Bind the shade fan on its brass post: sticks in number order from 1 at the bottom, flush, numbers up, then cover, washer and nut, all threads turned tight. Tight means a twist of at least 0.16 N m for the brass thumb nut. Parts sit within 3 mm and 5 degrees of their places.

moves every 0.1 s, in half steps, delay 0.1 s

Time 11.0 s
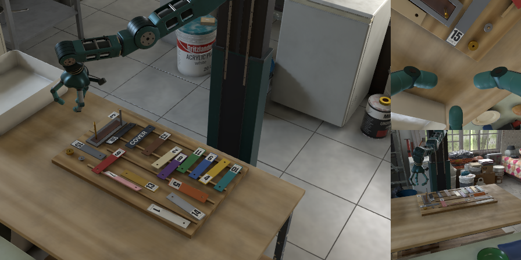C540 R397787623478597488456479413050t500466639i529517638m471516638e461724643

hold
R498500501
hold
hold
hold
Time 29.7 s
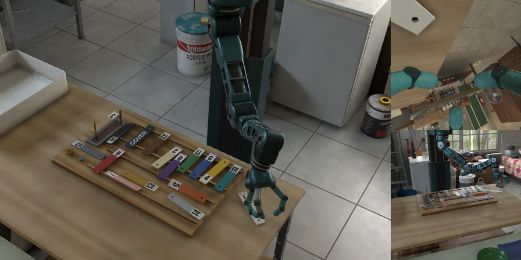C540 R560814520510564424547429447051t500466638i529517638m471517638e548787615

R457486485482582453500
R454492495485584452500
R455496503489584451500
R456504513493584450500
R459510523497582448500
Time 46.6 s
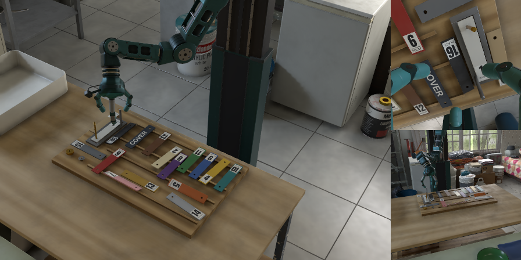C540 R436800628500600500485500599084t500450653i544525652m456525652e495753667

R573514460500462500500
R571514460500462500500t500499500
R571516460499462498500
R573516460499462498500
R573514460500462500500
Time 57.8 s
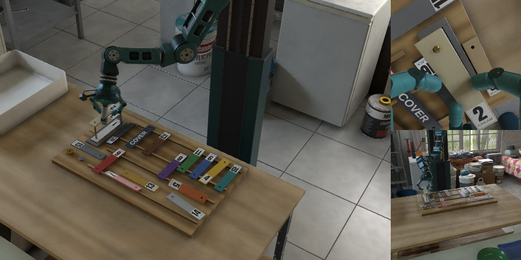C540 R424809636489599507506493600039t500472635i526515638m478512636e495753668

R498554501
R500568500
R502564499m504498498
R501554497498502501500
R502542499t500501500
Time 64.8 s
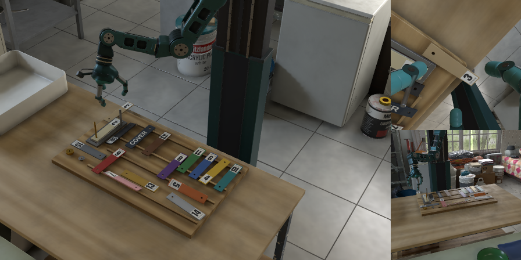C540 R425801666506598516538483591081t500451653i542524652m458524652e493753677

R542476528484468502500t500512490i490494490m510494490
R544496529484468502500t500509490i495497493m505497493
R538528525484472502500i496498493m504498493
R530556519486478503500t500502496i497498495m503498495
R517578511488488502500t500501498
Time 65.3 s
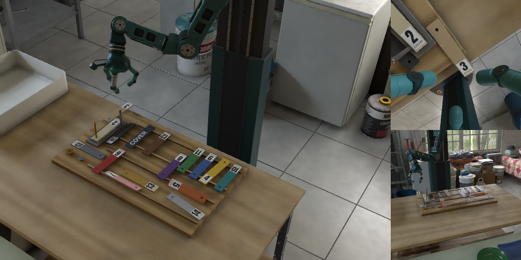C540 R435803672501600503514497599053t500465641i530517640m470517640e501757682

R506586504492496503500t500501498
R501574502t500500503i497498498m503498498
R501554502t500499502i500500499m500500499
R500528500t500501500i499500500m501500500
Rt500501497i501501501m499501501
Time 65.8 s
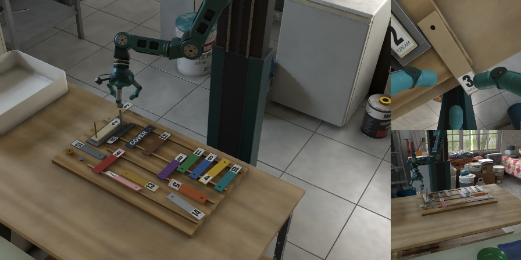C540 R435819673500600500512500599050t500465641i528516638m472516638e503757683

hold
hold
R496518495500496500500
R492534490500494500500
R492542490
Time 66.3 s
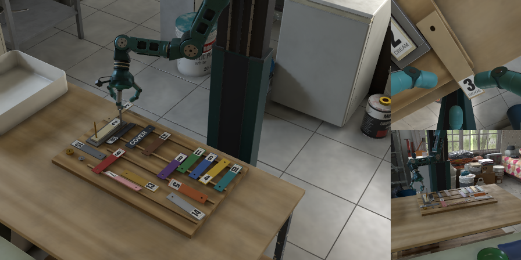C540 R435822672500600500510500599051t500466639i529517639m471517638e502757682

R496538495500498500500
R499530498
R499522498
R500518500
R500512500
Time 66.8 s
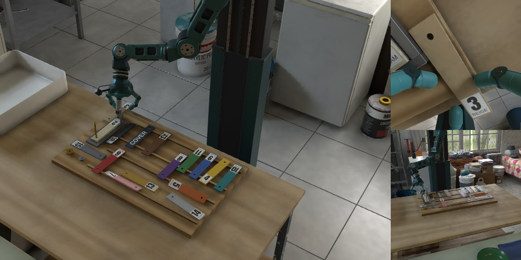C540 R434830671500600500509500600051t500466639i529517639m471517638e499756682

R500506500
R500506500
hold
Rt500503498i498499498m502499498
Rt500505498i496498498m504498498
Rt500505499
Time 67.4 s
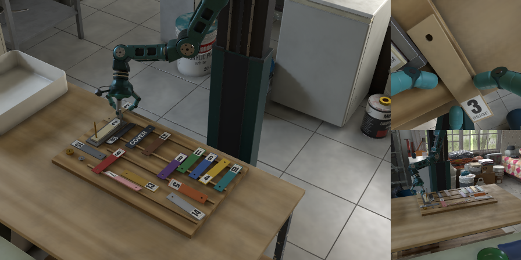C540 R434830671500600499509501600047t500468637i527516637m473516637e499756682

Ri496497500m504498500
Ri496498500m504498500
Ri501500500m500500499
Rt500498500i498499499m502499498
Rt500500499i495497497m505497497
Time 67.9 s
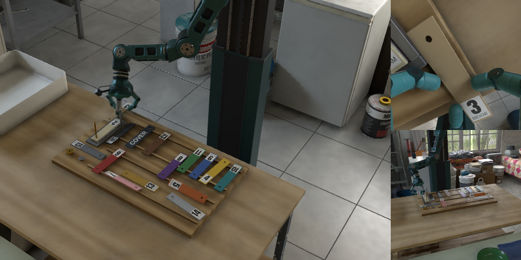C540 R434830671499600499509501600042t500470637i525515636m475514636e499756683

Rt500501500
Rm505497498
R502500499t500501500
R503486501
R500466500
R500442500
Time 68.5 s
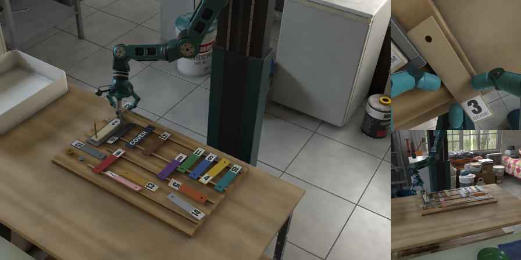C540 R434828671500600499509501600041t500470636i526515636m476514636e500756682

R500424500
R502410499
R499406496
R486420477499498498500
R470442456499496498500
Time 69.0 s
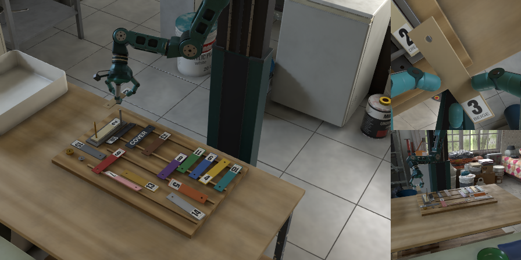C540 R434808670499600500509500600041t500470636i526515636m477514636e500756682

R457468432500494500500
R451490420500494500500
R451504420
R456508429500498500500
R466510444
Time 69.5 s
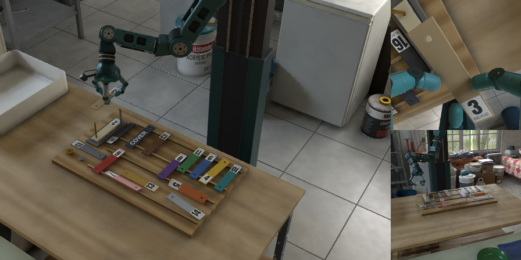C540 R423803653500600500505500600041t500470636i526515636m477514636e488750675

R475508460
R488506479
hold
hold
hold
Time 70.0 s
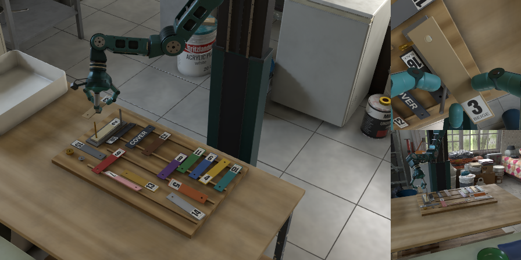C540 R418804645500600500505500600041t500470636i526515636m477514636e484748673

R519502483
R536504464500502500500
R541506460
R531504472500502500500
R516504486
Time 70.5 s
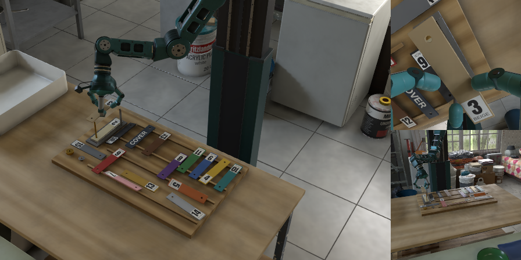C540 R424805639500600500506500600041t500470636i526515636m477513636e491751670

R505506496
R498512501
R498516501
R500512500
hold
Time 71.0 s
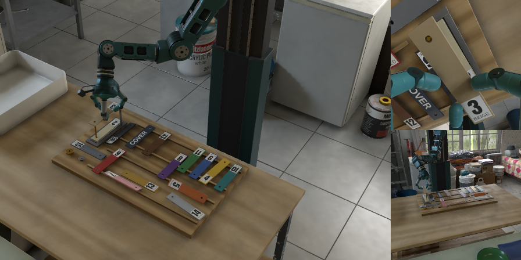C540 R426808638500600500506500600041t500470636i526515636m477513636e491751670

hold
hold
R500526500
R500550500
R502564499
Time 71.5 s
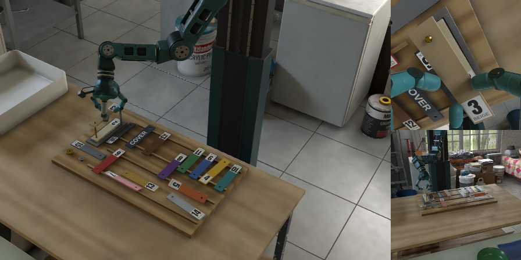C540 R426811638500600500506500600041t500470636i526515636m477513636e491751670

R500562500
R502554499501502502500
R502542499501504502500
R501524497t500499500i497498499m501499499
R499512498t500498501i500500501m497502501
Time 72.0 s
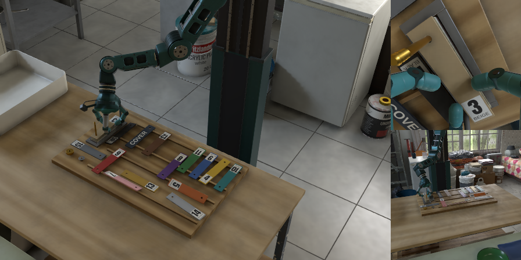C540 R426825638500600500508500600041t500470636i526515637m477513636e490751670

Rt500496502i503502502m494503502
Ri504502502
hold
hold
R501488502
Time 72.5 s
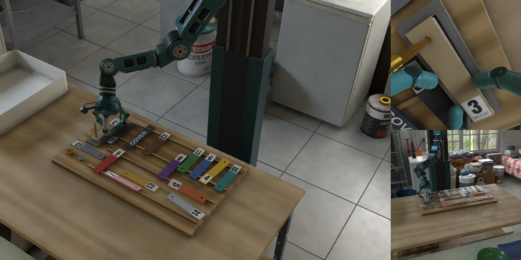C540 R426826638500600500508500600050t500466638i529517639m471517638e489750670

R501472502
R500448500
R502430499
R502420499
R504426494499496498500
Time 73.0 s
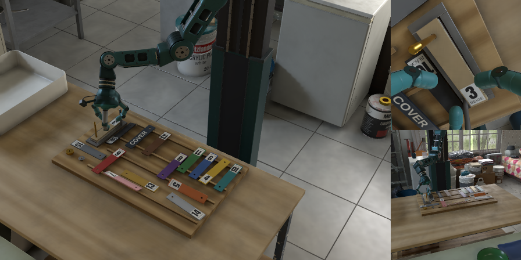C540 R426814638499600500508500600051t500466638i529517639m471517638e492752670

R524458464502480499500
R548494430504462501500
R566514411506450500500
R573516411504448501500
R577516416504448501500
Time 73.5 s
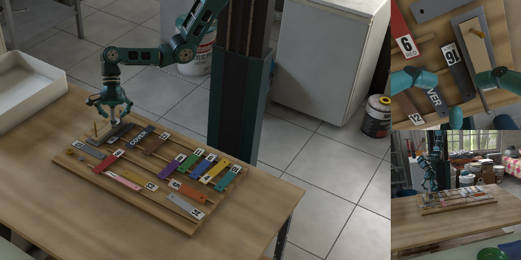C540 R436808624499600503481497598051t500466638i529517639m471517638e495752664

R579516424503448501500
R583514429502448499500
R585514434502448499500
R588514437502448499500
R591514440500448500500
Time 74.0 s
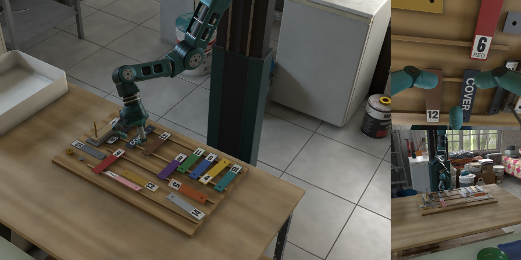C540 R457812605496600505439494579051t500466638i529517639m471517638e502753655

R594514448499448498500
R596512454499450498500
R598512459501450497500
R601512462501448497500
R601512469499448496500
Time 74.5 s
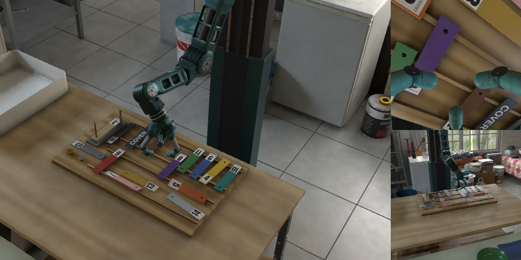C540 R481815592494600503410493543051t500466638i529517639m471517638e510754650

R602512477499448496500
R602512483499448496500
R604510487501448496500
R604510493500450494500
R604510500500450494500
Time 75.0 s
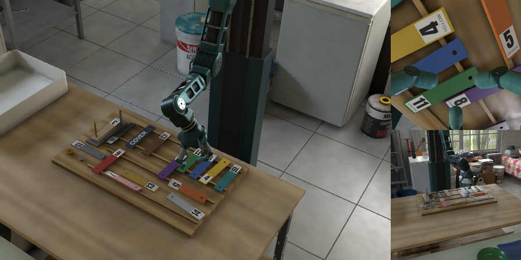C540 R508818587496600501400496498051t500466638i529517639m471517638e519755647

R602510507500450494500
R595508511500452494500
R560506509501470496500
R525502504501488497500
hold
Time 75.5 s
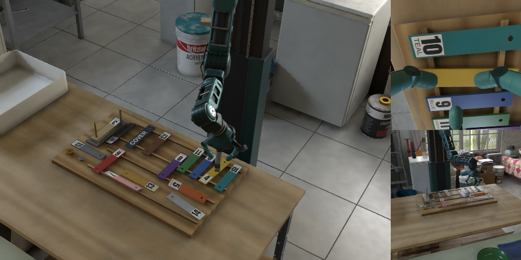C540 R530820588499600500407499463051t500466638i529517639m471517638e525755646

hold
hold
hold
R514500510500502500500
R524500519500504500500
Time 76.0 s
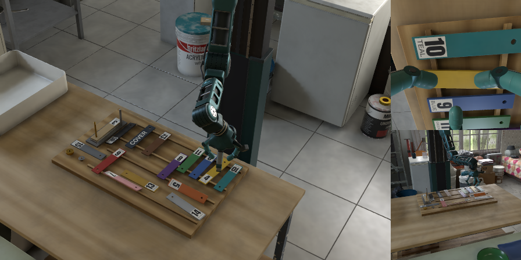C540 R529820588500600500407500463051t500466638i529517639m471517638e526756647

R520502516
hold
R500500500
hold
hold
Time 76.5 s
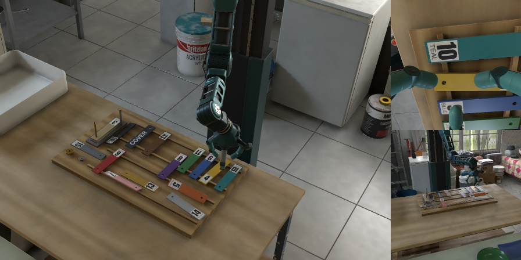C540 R533820591500600500407500464051t500466638i529517639m471517638e527757649

hold
R492490488
R481480477
R477476470
R480482473
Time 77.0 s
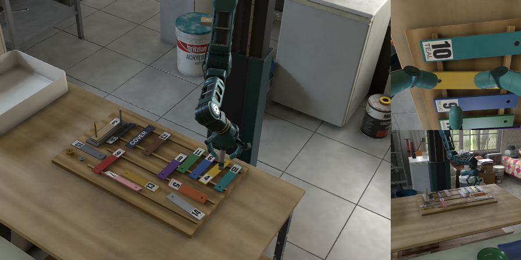C540 R530818588500600500407500464051t500466638i529517639m471517638e525755645

R488488483500498500500
hold
hold
hold
R500520500
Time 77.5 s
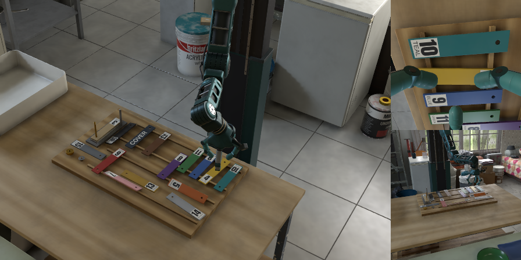C540 R528816585500600500407500463051t500466638i529517639m471517638e525754643

R500540500500502500500
R500548500
R500542500
R500532500
R500524500
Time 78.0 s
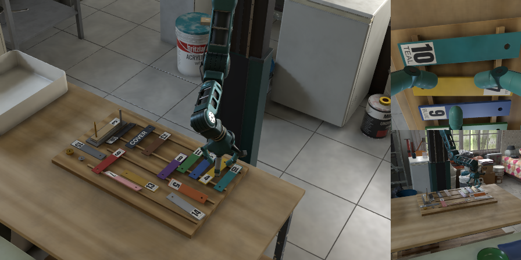C540 R528825585500600501407500464051t500466638i529517639m471517638e524753642

R500516500
R500512500t500504499i498499498m502499499
Rt500506499i496498498m504498499
Ri496498498
Rt500502499i497498499m503498499
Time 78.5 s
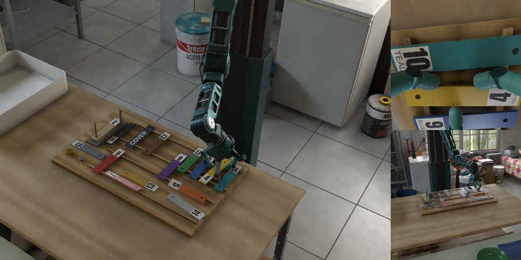C540 R528828585500600500407500464043t500471637i526515637m474515637e524753641

Rt500497500i495497499m501500499
Ri497498499m504498498
Rt500499500i496498498m506497497
Rt500501500
R500496500
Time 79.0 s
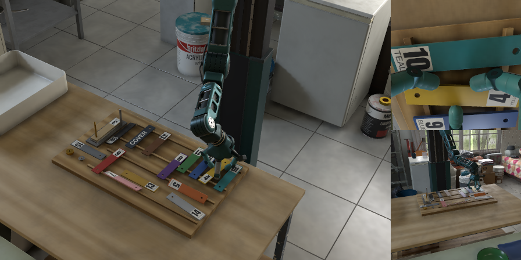C540 R528828585500600500407500464042t500469637i524514636m475515636e524753641

R500478500
R500456500500502500500
R500428500500510500500
R498408501500524500500
R490396508500548500500
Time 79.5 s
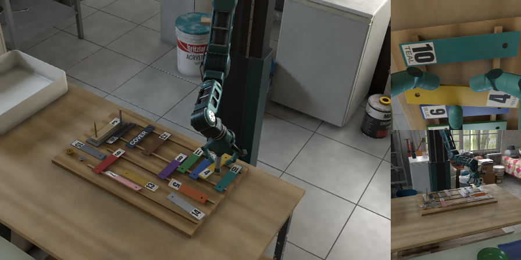C540 R528818585500600500405500468042t500469637i524514636m475515636e525755645

R476400517500568500500
R447432536500570500500
R419468554502560499500
R402492564502552499500
R398500565500548500500
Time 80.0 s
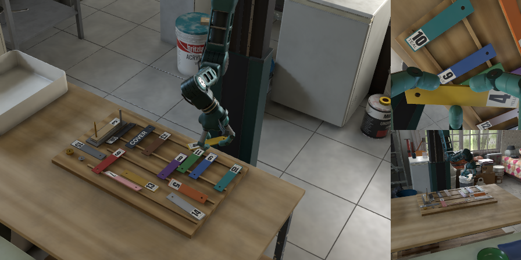C540 R516800593501600500402501520042t500469637i524514636m475515636e522759658

R400502565501544502500
R402502564503544501500
R400500565503542501500
R400500565501544502500
R400500565501552502500
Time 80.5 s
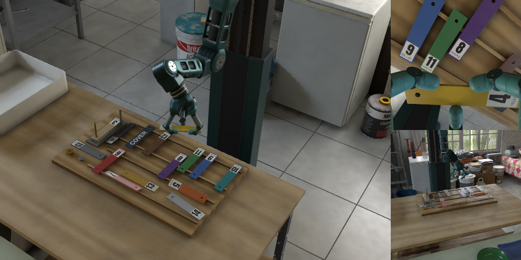C540 R491800610501600500417501556042t500469637i524514636m475515636e519760667

R400502565501562502500
R400502565501566502500
R400500565501568502500
R398500565503568501500
R397500564503570501500
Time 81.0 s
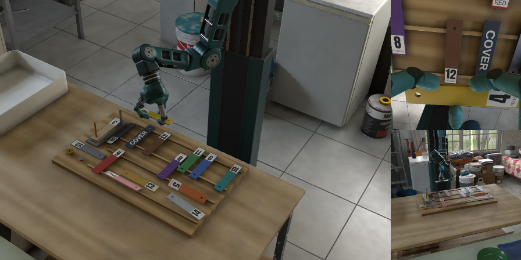C540 R466800627501600499459501591042t500469637i524514636m475515636e514760672

R397500564503570503500
R399500563501568504500
R398500565501568502500
R398500565501570502500
R398500565503570501500
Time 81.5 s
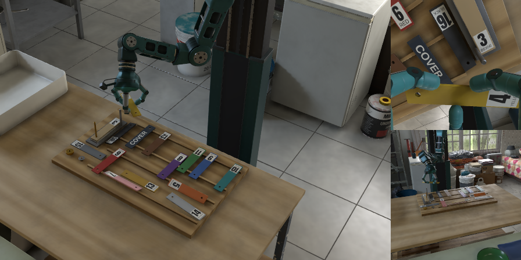C540 R438800645501600499524501597042t500469637i524514636m475515636e504758674

R398500565503568501500
R399500563501568504500
R399500563501568504500
R403500562501566502500
R410500559503562501500
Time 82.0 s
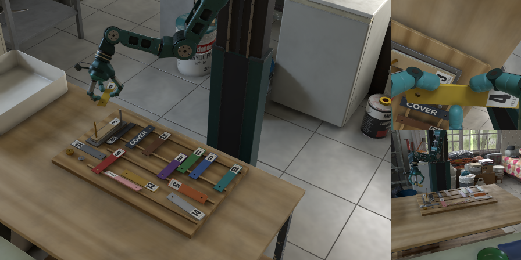C540 R415800660501600499571500571042t500469637i524514636m475515636e490752677

R427502547503548503500
R447504531501534504500
R472504516501518502500
hold
hold
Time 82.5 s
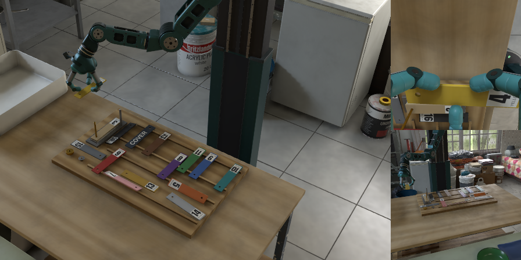C540 R401801670501600499589500545042t500469637i524514636m475515636e483747679

R502500499501500502500
hold
hold
hold
R499506498e499508498
R500520500e499522498
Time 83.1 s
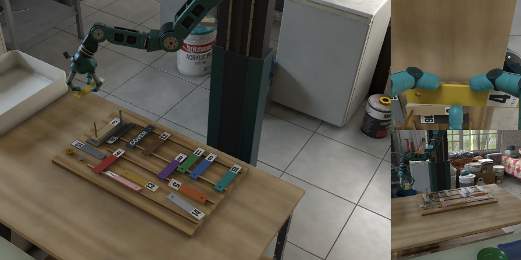C540 R401801670500600500589500545042t500469637i524514636m475515636e483748678

R500536500e500536500
R500548500e500542500
R500556500e500544500
R500550500e500544500
R500544500e500544500
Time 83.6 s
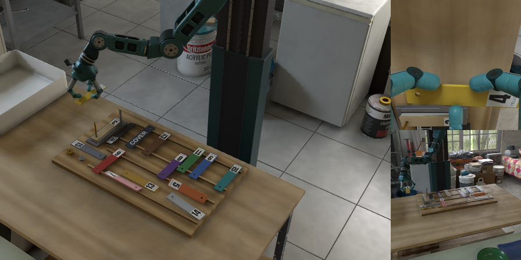C540 R401812669500600500589500545042t500469637i524514636m475515636e483758679

R500540500e500544500
R502542499e500544500
R502544499e500544500
R500544500e500544500
R500544500e500544500
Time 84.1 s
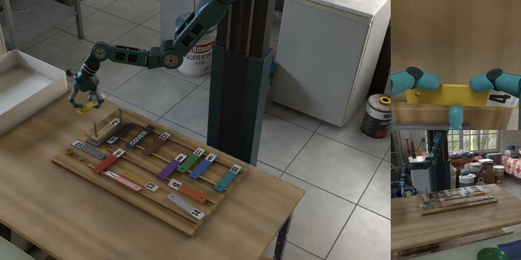C540 R401824669500600500589500545042t500469637i524514636m475515636e483769678

R500538500e500544500
R500530500e500544500
R500518500e500530500
hold
hold
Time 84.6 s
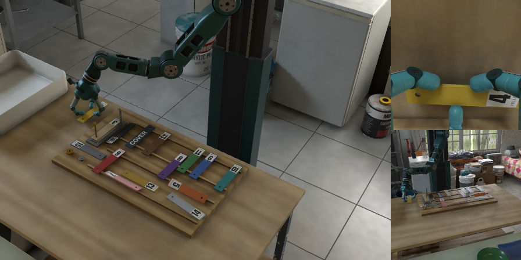C540 R401831669500600500589500545042t500469637i524514636m475515636e483778679

hold
hold
R500512500
R502522499502500499500
R502522499
